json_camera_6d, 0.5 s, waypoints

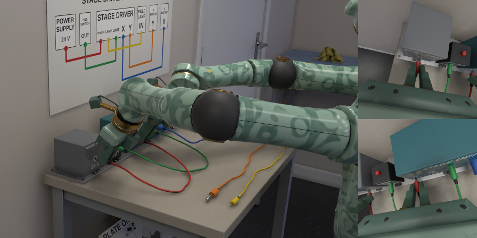R -102 53 1344, -57 74 34, 45 -7 89, 11. L -182 98 1197, -44 71 55, 47 -34 81, 11. Base. Camera 541, 6 -95 -32
{"right": {"position": [-0.102, 0.053, 1.344], "rotation": [-0.684, -0.666, 0.297, 0.450, -0.065, 0.891], "gripper": 0.011}, "left": {"position": [-0.182, 0.098, 1.197], "rotation": [-0.762, -0.622, 0.181, 0.471, -0.341, 0.814], "gripper": 0.011}, "base": [0.000, 0.000, 0.000]}

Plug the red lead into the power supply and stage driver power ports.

{"right": {"position": [-0.120, 0.049, 1.351], "rotation": [-0.683, -0.668, 0.296, 0.449, -0.065, 0.891], "gripper": 0.000}, "left": {"position": [-0.198, 0.094, 1.207], "rotation": [-0.761, -0.623, 0.181, 0.472, -0.340, 0.813], "gripper": 0.000}, "base": [0.000, 0.000, 0.000]}
